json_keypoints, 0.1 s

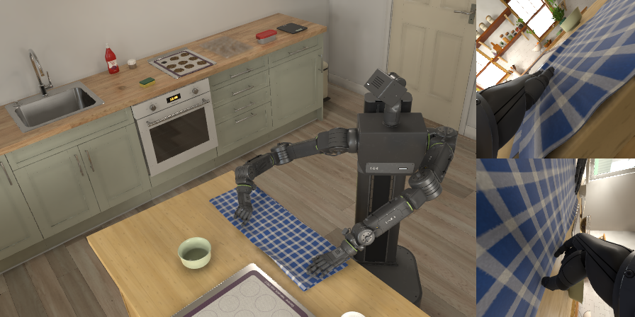R 364 -622 922, 40 -49 -77, 78 63 0, 29, tips 13 11 104, 12 68 105, 5 37 63, -8 33 55, -18 33 50. L 576 -263 871, 18 -27 -95, -51 80 -32, 27, tips 47 -87 62, 22 -122 80, 4 -131 83, -15 -123 80, -34 -103 71. Camera 1780 -265 2217, -81 -19 -56, -16 98 -10
{"right": {"points": [315.1, -562.2, 1014.2, 344.6, -637.0, 921.8, 382.6, -606.2, 921.9], "thumb": [12.6, 11.0, 104.4], "index": [12.3, 68.0, 105.0], "middle": [5.5, 37.0, 62.6], "ring": [-8.3, 33.4, 55.1], "little": [-18.1, 32.9, 50.0]}, "left": {"points": [554.8, -231.0, 984.7, 564.4, -244.8, 863.6, 588.3, -282.1, 878.8], "thumb": [46.5, -86.9, 62.4], "index": [22.4, -121.9, 79.7], "middle": [3.9, -130.7, 83.2], "ring": [-14.8, -123.0, 80.3], "little": [-33.8, -103.1, 71.5]}}

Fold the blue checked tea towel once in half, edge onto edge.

{"right": {"points": [321.0, -566.8, 1011.2, 349.7, -642.8, 919.5, 388.4, -612.3, 919.6], "thumb": [12.4, 11.0, 104.4], "index": [12.2, 68.0, 105.0], "middle": [5.5, 37.0, 62.7], "little": [-18.0, 32.9, 50.1]}, "left": {"points": [563.6, -239.4, 978.5, 574.5, -256.3, 859.2, 590.4, -281.4, 868.3], "thumb": [46.9, -87.4, 62.2], "index": [22.5, -117.7, 83.9], "middle": [2.9, -122.0, 92.7], "ring": [-14.8, -119.1, 84.3], "little": [-32.9, -103.1, 71.4]}}
